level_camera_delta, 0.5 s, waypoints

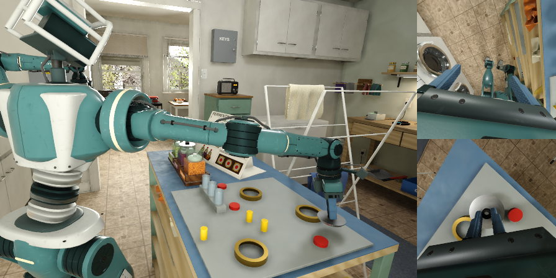R 397 396 657, 19 98 -6, -29 0 -96, 21. L -566 182 1073, 0 100 0, 97 0 -25, 110. Base. Camera 469, 1 25 97, 100 -3 0

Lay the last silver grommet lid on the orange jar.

R354438625500475500479 L500500500
